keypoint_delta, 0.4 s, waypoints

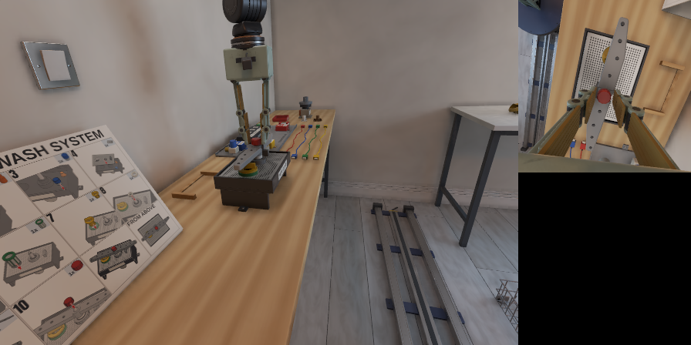R -25 191 747, 0 100 0, -98 0 19, 39. Base. Camera 1162, -3 39 92, 100 7 0

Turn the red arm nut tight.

R500500500482499529518499471 B500500500
